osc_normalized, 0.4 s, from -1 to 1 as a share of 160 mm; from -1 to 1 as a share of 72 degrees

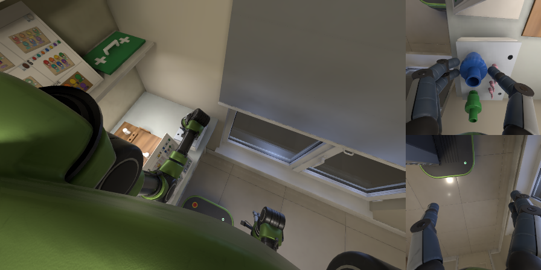R 152 -220 70, 11 0 -99, 99 0 11, 126, tips 0 -75 146, 12 74 147, -12 74 147. L 467 284 152, 1 -1 -100, 5 100 -1, 51, tips 0 35 145, 12 -32 146, -12 -33 147. Base. Head 25 62. Camera 90 27 991, 43 20 -88, 42 -91 0

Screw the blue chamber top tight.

[0.002, 0.000, 0.000, 0.000, 0.000, 0.000, -1.00, 0.000, 0.000, 0.000, 0.000, 0.000, 0.000, 0.000, 0.000, 0.000, 0.004, -0.003, -0.001, 0.000, 0.003, 0.110, 0.34, 0.000, -0.025, 0.000, 0.000, 0.024, 0.000, 0.000, 0.042, 0.000, 0.000, 0.000, 0.000, 0.000, 0.000]
